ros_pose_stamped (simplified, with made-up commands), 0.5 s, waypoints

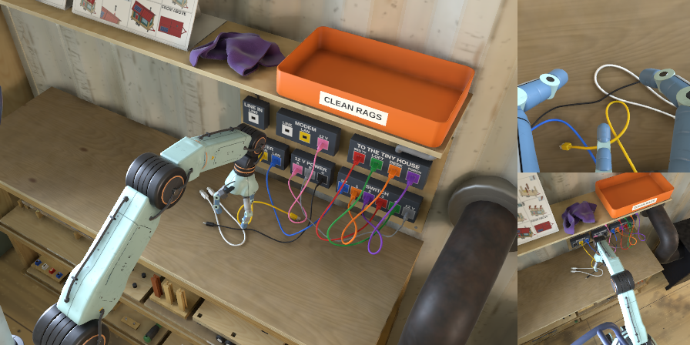R 551 -41 135, -23 4 -97, 55 83 -10, 89, tips 0 -52 146, 46 26 147, -45 26 147. Base. Camera -287 -632 1298, 61 38 -70, 52 -85 0
pose: {position: {x: 0.5508, y: -0.0412, z: 0.1350}, orientation: {x: -0.294, y: -0.949, z: 0.016, w: 0.115}}
gripper: {position: 0.0887}
thumb: {thumb_x: 0.0000, thumb_y: -0.0525, thumb_z: 0.1464}
index: {index_x: 0.0455, index_y: 0.0261, index_z: 0.1468}
middle: {middle_x: -0.0451, middle_y: 0.0260, middle_z: 0.1468}
base: {forward: 0.0000, left: 0.0000, turn_left: 0.000}

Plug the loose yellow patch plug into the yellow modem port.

pose: {position: {x: 0.5514, y: -0.0355, z: 0.1155}, orientation: {x: -0.285, y: -0.951, z: 0.028, w: 0.116}}
gripper: {position: 0.0891}
thumb: {thumb_x: 0.0000, thumb_y: -0.0526, thumb_z: 0.1464}
index: {index_x: 0.0458, index_y: 0.0262, index_z: 0.1468}
middle: {middle_x: -0.0450, middle_y: 0.0266, middle_z: 0.1468}
